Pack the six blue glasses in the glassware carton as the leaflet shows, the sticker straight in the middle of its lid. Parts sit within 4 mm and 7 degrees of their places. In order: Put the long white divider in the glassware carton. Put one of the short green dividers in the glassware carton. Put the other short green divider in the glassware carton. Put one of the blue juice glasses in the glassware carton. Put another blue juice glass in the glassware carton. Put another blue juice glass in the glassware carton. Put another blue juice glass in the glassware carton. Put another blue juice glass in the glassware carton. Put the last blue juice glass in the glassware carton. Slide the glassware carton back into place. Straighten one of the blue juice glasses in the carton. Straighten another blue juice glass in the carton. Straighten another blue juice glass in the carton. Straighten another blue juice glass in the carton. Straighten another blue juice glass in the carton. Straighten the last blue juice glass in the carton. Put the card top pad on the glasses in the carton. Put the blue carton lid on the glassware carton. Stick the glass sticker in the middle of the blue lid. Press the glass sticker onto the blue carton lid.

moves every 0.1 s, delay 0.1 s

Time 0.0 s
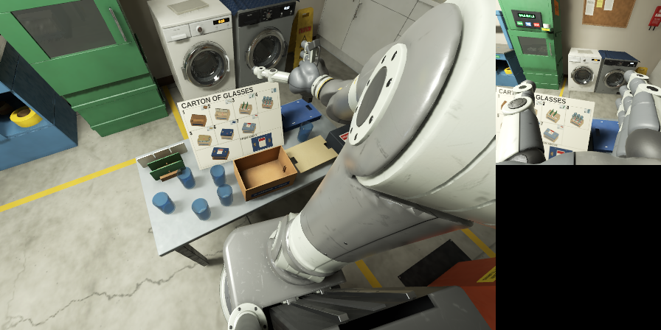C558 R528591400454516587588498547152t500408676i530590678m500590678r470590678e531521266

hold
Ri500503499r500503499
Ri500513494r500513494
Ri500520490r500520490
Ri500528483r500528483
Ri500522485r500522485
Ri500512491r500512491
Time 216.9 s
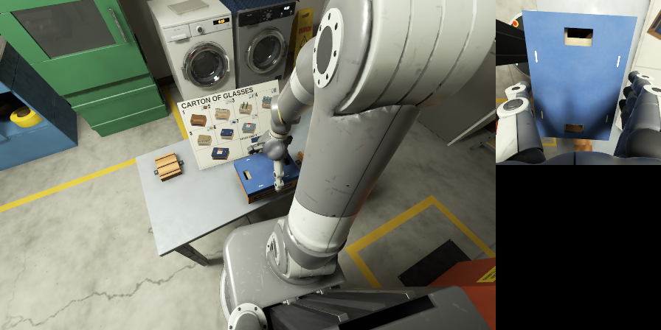C558 R519667349488599492462503592152t500401672i530596675m500596675r470596675e530523290

R500498500
R500488500
R500478500
R500474500
R500476500
R500486500
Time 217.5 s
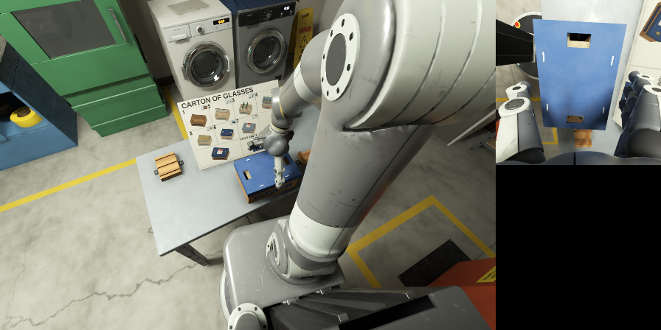C558 R519659349488599492462502592152t500401672i530597675m500596675r470596675e530522283

R500496500
hold
hold
R509497505502500500500t500504503i500496502m500497502r500496502
R520493512505500501500t500512503i500488503m500489503r500489503
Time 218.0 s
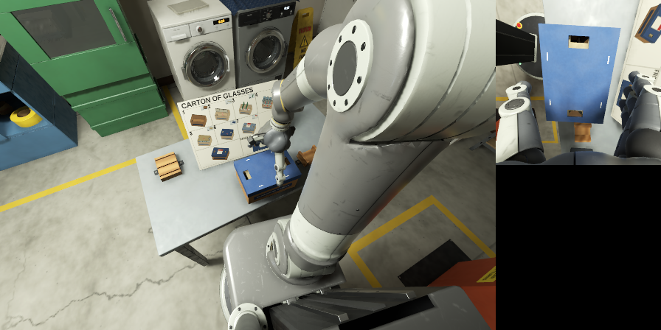C558 R519655349488599492462503592152t500401672i530597675m500596675r470596675e531522280

R530491518507500501500t500513503m500489503r500489503
R537490522509501501500t500511502i500491502m500490502r500491502
R542491526511501501500t500498501i500488501m500487501r500488501
R546492527511501501500t500492499i500487500m500487500r500487500
R547495528511501501500t500500499i500488500m500488500r500488500
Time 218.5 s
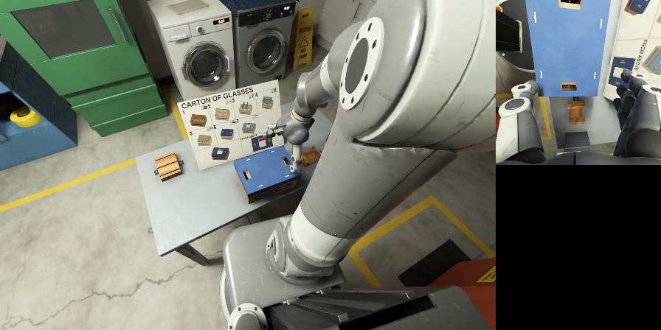C558 R536650360486599507463488592146t500413676i530582678m500582678r470583678e533521279

R547497529512501501500t500511500i500489500m500489500r500489500
R546500528512501501500t500512500i500488500m500488500r500488500
R547503528511501501500t500512500i500488500m500488500r500488500
R547506529512501501500t500511500i500488500m500488500r500488500
R546508528512501501500t500512500i500489500m500490500r500489500
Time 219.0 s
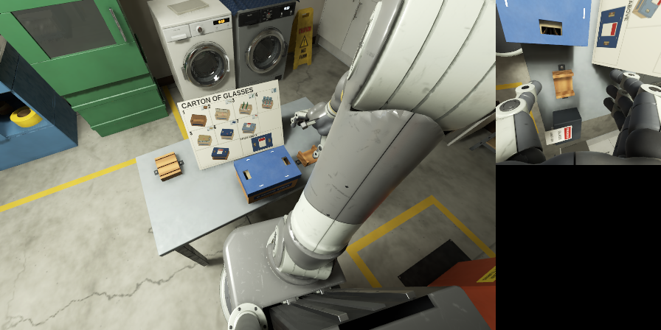C558 R562649376483595527465469588119t500420676i530562678m500562678r470563678e538523288

R542510525511501501500t500512499i500495500m500495500r500495500
R535510522509501501500t500512499i500496500m500496500r500496500
R527509517508501501500t500512500
R518507512506501500500t500512500r500498500
R509504506t500507501i500495500m500496500r500495500
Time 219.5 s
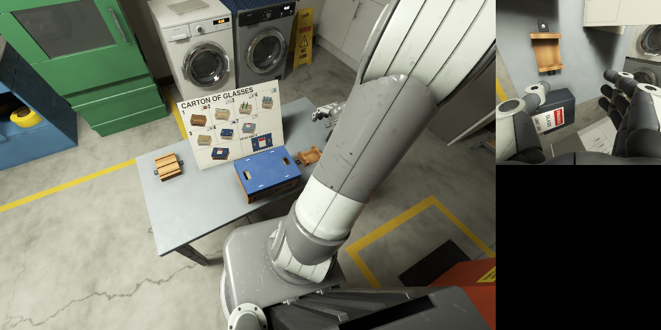C558 R583654389481588543467453582093t500437676i530553678m500553678r470553678e548528302

Rt500502500i500499500m500499500r500499500
R499500500501500500500t500503500
Rt500506500i500498500m500498500r500498500
Rt500515499i500493500m500493500r500493500
Rt500502500i500501500m500499500r500499500 B499500500
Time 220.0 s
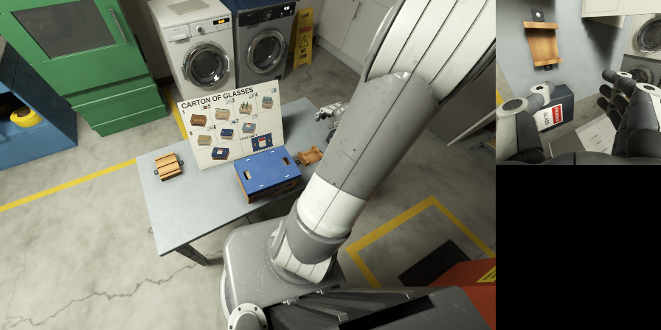C558 R586655391482587546467450580083t500445676i530550678m500550678r470551678e550529303

Rt500498500m500503500r500503500 B491500500
Ri500505500 B476500500
B461500500
B451500500
B449500500
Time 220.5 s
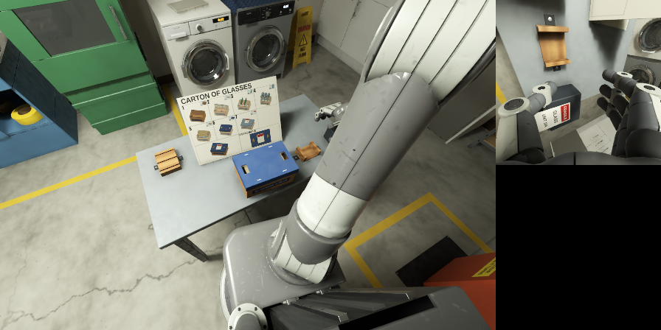C558 R586655391482587546467450580080t500447676i530551678m500551678r470551678e550529303

B455500499
B466500499
B482500500
hold
hold
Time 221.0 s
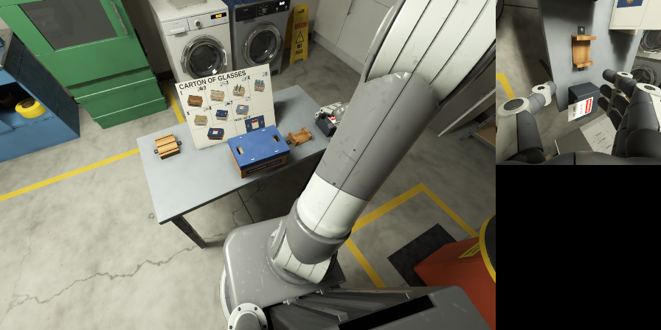C558 R585655391482586547467450580081t500447676i530551678m500551678r470551678e550529304

hold
hold
hold
hold
R509500507501503495500
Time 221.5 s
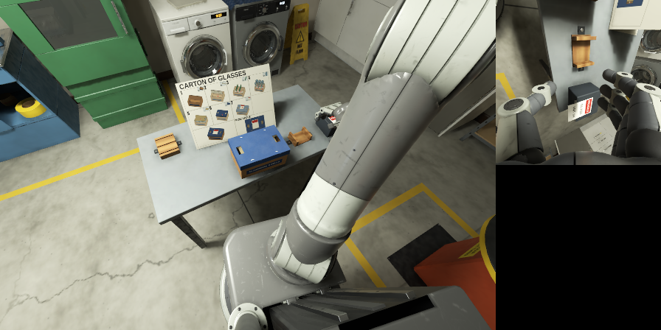C558 R586655391482587546467450580081t500447676i530551678m500551678r470551678e550529303

R520500514502506489500
R530502521502508485500
R538505526502509485500
R541508529501502497500
R541510527499494510500
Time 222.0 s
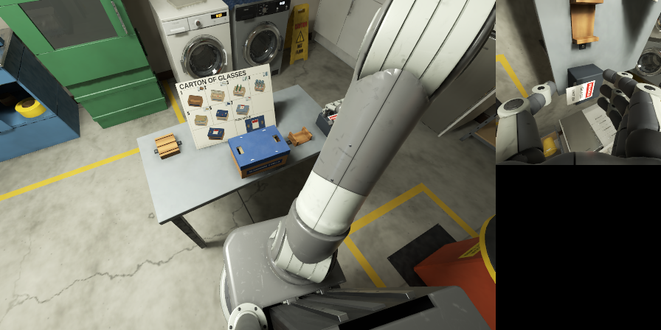C558 R598656400503587549467454582081t500447676i530551678m500551678r470551678e549531308

R537512521498492515500
R527512515499493513500
R514508508500496507500
hold
R501499500
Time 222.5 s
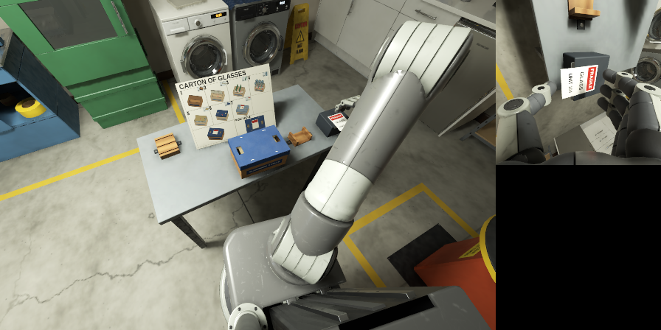C558 R613662409481587546467450580081t500447676i530551678m500551678r470551678e567546322

R500499500500500500500
hold
hold
R503505502t500502500i500498500m500498500r500498500
R506511504t500505500i500495500m500495500r500495500
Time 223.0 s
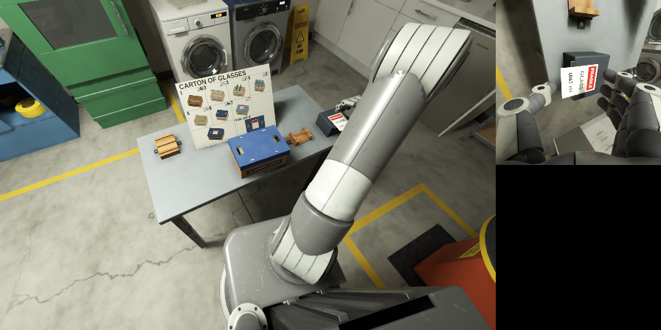C558 R614662410481587546467450580081t500447676i530551678m500551678r470551678e567546322

R505514504
R502513502t500505500i500495500m500495500r500495500
R500512500t500505500i500495500m500495500r500495500
R500511501t500505500i500495500m500495500r500495500
R499510503t500505500i500495500m500495500r500495500
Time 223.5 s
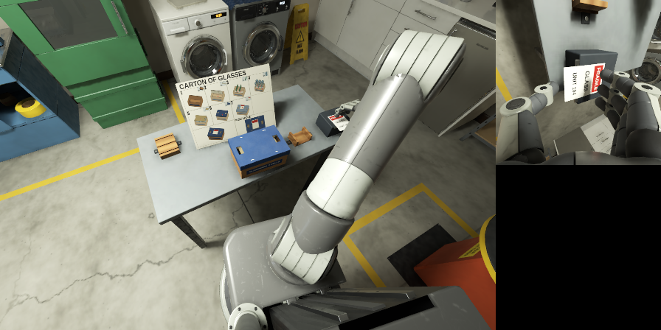C558 R616669411481587546467450580070t500452676i530545678m500545678r470545678e570550325

R498508504t500505500i500495500m500495500r500495500
R497506505t500505500i500495500m500495500r500495500
R498503505t500505500i500495500m500495500r500495500
R498502504t500506500i500495500m500495500r500495500
R498501503t500506500i500495500m500495500r500495500
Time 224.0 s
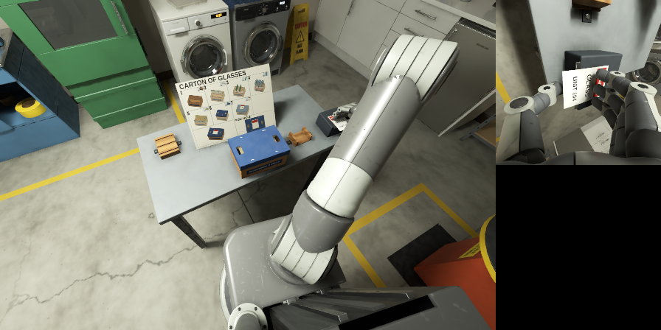C558 R615672413481587546467450580056t500459676i530538678m500538678r470538678e571552327

R499500502t500506500i500495500m500495500r500495500
R500499500t500506500i500495500m500495500r500495500
R501498498t500506500i500495500m500495500r500495500
R501498498t500506500i500495500m500495500r500495500
R501498498t500506500i500495500m500495500r500495500
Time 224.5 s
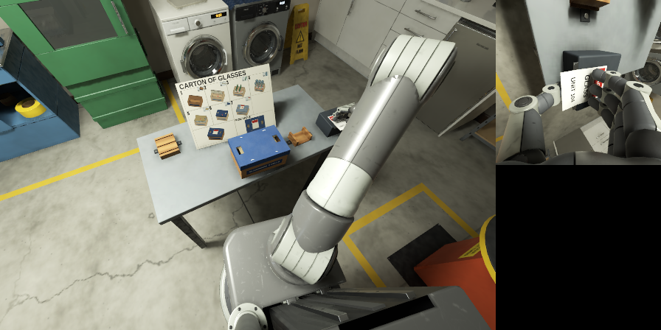C558 R614672414481587546467450580041t500467676i530531678m500531678r470531678e571553328

Rt500506500i500495500m500495500r500495500
R500498498t500506500i500495500m500495500r500495500
R500498498t500506500i500495500m500495500r500495500
R501498498t500506500i500495500m500495500r500495500
R501498498t500506500i500495500m500495500r500495500
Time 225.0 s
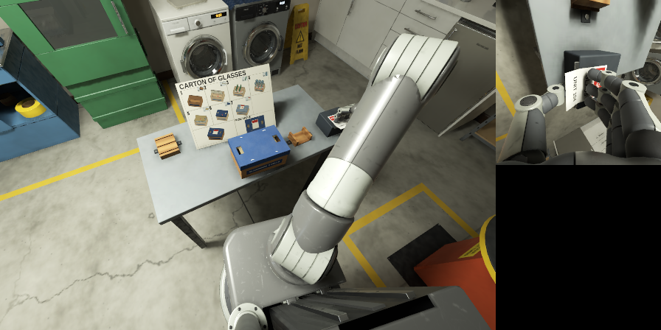C558 R615672413481587546467450580025t500475676i530524678m500524678r470524678e571552327

R501498498t500506500i500495500m500495500r500495500
R501498498t500506500i500495500m500495500r500495500
R501499498t500506500i500495500m500495500r500495500
R501499498t500506500i500495500m500495500r500495500
R501498498t500506500i500494500m500494500r500494500
